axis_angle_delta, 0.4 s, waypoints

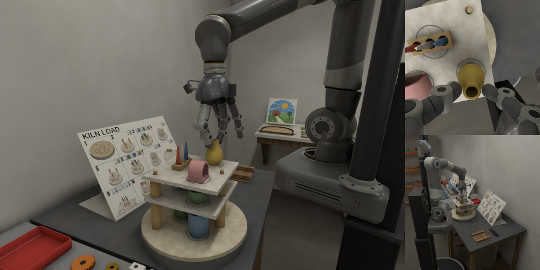R 278 307 276, -2 -4 -100, 9 -100 3, 28, tips 0 -27 175, 30 95 177, 0 24 178, -30 95 176. Base. Camera -122 791 441, 66 -71 -24, -73 -68 2

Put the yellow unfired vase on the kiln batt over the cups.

position: 1.5 -1.9 5.1; rotation: -0.80 -0.59 0.13 0.3; gripper: 6.2; thumb: 0.0 -1.7 0.0; index: 0.0 2.7 -1.7; middle: 0.0 1.8 0.0; ring: 0.0 2.7 -1.7
base: 0.0 0.0 0.0
